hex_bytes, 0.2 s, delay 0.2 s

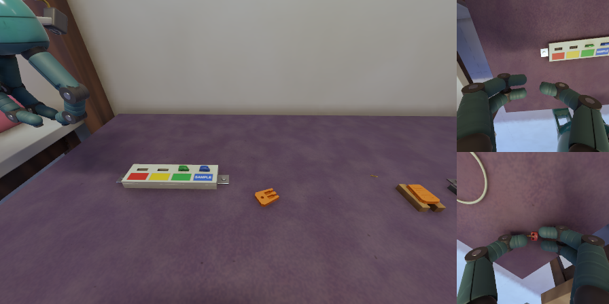R 698 237 87, -1 100 0, 68 1 74, 17, tips 0 -17 128, 12 16 130, -12 19 129. L -239 111 220, 0 100 -1, 98 0 -18, 18, tips 0 18 130, 12 -17 131, -12 -17 130. Base. Head 0 36. Camera 242, 0 59 81, 100 0 0

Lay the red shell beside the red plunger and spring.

80E7FB7AB800800800D5A800800800800800800800800800800800800800800800DA6800800800800800800800800800800800800800800
